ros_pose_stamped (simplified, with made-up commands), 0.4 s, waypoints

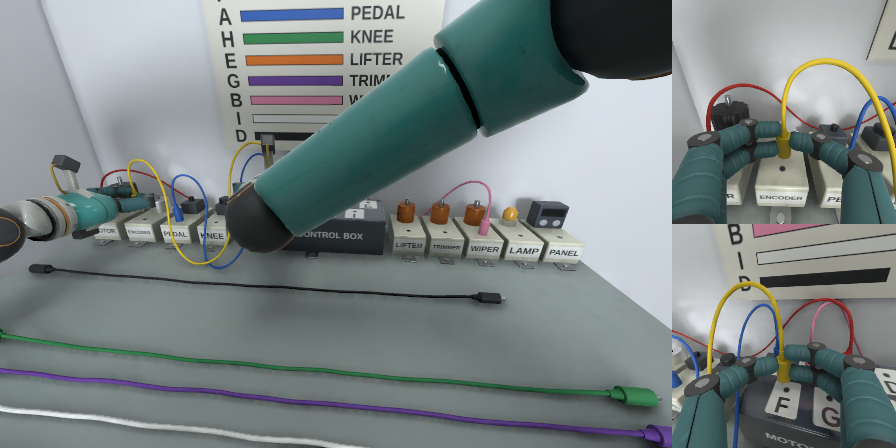R 694 44 919, 99 5 -14, 5 -100 -1, 6, tips 0 -13 129, 12 8 131, -12 11 131. L 747 308 888, 97 -22 -14, -22 -98 -1, 6, tips 0 12 129, 12 -10 129, -12 -12 130. Base. Head -7 25. Camera 200 -11 1063, 90 -11 -42, -12 -99 0
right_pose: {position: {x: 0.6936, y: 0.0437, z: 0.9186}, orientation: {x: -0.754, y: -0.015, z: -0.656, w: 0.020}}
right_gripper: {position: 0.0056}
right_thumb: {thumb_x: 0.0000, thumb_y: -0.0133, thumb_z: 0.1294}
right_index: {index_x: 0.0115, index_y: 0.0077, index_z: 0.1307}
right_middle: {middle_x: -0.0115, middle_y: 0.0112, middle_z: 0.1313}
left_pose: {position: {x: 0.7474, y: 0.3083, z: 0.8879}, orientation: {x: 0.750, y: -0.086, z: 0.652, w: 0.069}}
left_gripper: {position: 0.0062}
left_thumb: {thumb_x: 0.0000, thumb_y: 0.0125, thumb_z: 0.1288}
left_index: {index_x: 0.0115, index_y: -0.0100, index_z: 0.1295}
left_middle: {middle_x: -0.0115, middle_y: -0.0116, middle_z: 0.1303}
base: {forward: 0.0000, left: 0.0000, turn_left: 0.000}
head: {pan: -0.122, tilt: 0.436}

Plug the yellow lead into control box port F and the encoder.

right_pose: {position: {x: 0.6998, y: 0.0440, z: 0.9180}, orientation: {x: -0.754, y: -0.017, z: -0.656, w: 0.021}}
right_gripper: {position: 0.0000}
right_thumb: {thumb_x: 0.0000, thumb_y: -0.0003, thumb_z: 0.1214}
right_index: {index_x: 0.0115, index_y: -0.0043, index_z: 0.1237}
right_middle: {middle_x: -0.0115, middle_y: -0.0009, middle_z: 0.1243}
left_pose: {position: {x: 0.7497, y: 0.3079, z: 0.8877}, orientation: {x: 0.750, y: -0.086, z: 0.652, w: 0.068}}
left_gripper: {position: 0.0000}
left_thumb: {thumb_x: 0.0000, thumb_y: -0.0032, thumb_z: 0.1183}
left_index: {index_x: 0.0115, index_y: 0.0016, index_z: 0.1227}
left_middle: {middle_x: -0.0115, middle_y: 0.0033, middle_z: 0.1220}
base: {forward: 0.0002, left: 0.0000, turn_left: 0.000}
head: {pan: -0.120, tilt: 0.436}
